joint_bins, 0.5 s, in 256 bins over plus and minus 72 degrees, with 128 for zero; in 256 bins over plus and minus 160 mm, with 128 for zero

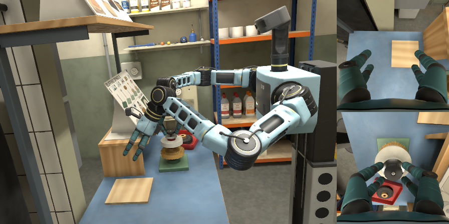R joints 94 19 -88 78 -87 94 -123, 518 -50 177, 0 0 -100, 100 5 0, 37, tips 19 -27 131, 19 27 131, -19 27 131, -19 -26 131. L joints 65 39 -44 93 -133 91 -55, 634 235 232, 57 0 -82, 0 -100 0, 90, tips 19 53 131, 19 -53 131, -19 -53 131, -19 53 132. Torso joints 724. Base. Camera 426 1066 611, 8 -95 -29, -99 -6 -9

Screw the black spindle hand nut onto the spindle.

127 128 129 128 127 129 84 36 128 135 128 128 122 128 128 121 128 128 134 128 128 128 128 128 128 128 128 206 128 128 128 128 128 128 128 128 128 128 128 128 128 128 128 128
